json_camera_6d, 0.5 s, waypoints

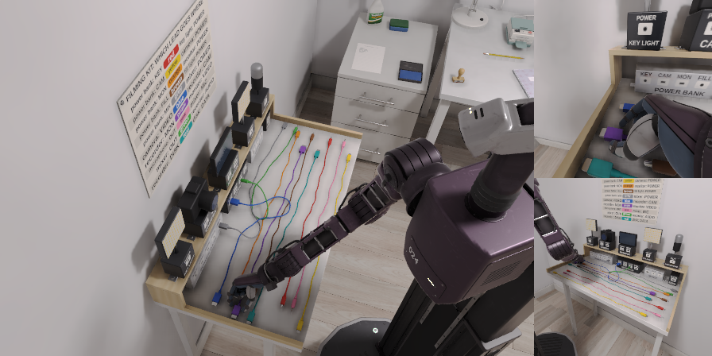R -82 358 1316, -28 93 24, -89 -34 29, 15, tips 13 20 104, 13 59 105, 6 36 62, -8 34 55, -18 33 50. Base. Camera 2048, 0 -62 -78
{"arm": {"position": [-0.082, 0.358, 1.316], "rotation": [-0.354, 0.137, -0.925, -0.893, -0.343, 0.290], "gripper": 0.015, "thumb": [0.013, 0.020, 0.104], "index": [0.013, 0.059, 0.105], "middle": [0.006, 0.036, 0.062], "ring": [-0.008, 0.034, 0.055], "little": [-0.018, 0.033, 0.050]}, "base": [0.000, 0.000, 0.000]}

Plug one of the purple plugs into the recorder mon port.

{"arm": {"position": [-0.082, 0.361, 1.319], "rotation": [-0.354, 0.138, -0.925, -0.893, -0.344, 0.290], "gripper": 0.015, "thumb": [0.012, 0.020, 0.104], "index": [0.013, 0.059, 0.105], "middle": [0.006, 0.036, 0.062], "ring": [-0.008, 0.034, 0.055], "little": [-0.018, 0.032, 0.049]}, "base": [0.000, 0.000, 0.000]}
